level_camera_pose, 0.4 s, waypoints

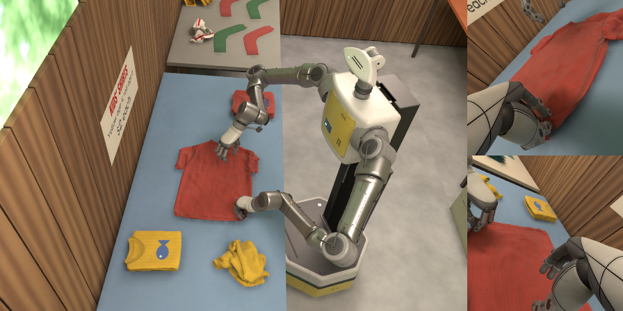R 43 1452 1305, -1 100 0, -75 -1 -66, 44, tips 14 21 134, 25 81 135, 6 81 135, -11 82 132. L 117 1565 1059, 0 100 -1, 83 0 -56, 0, tips 20 -57 129, 27 -66 137, 5 -56 134, -11 -54 131. Base. Camera 1590, 3 74 67, 100 -4 0
R511863576499600500425499434044t500500500i500500500m500500500r500500500 L529891515500600499583500444000t500500500i500500500m500500500r500500500 B500500500

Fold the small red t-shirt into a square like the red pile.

R522865584500600500431500428044i500499500r500499500 Lt503473483i493532485m501509494
